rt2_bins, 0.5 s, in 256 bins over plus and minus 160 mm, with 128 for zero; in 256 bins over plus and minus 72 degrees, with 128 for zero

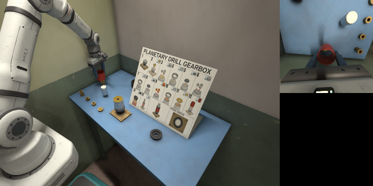R 607 180 91, 1 0 -100, -100 4 -1, 54. Base. Camera 35 -482 593, 66 42 -63, 51 -86 -3

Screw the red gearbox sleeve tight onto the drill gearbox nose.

0 88 60 156 128 128 160 138 128 128 128
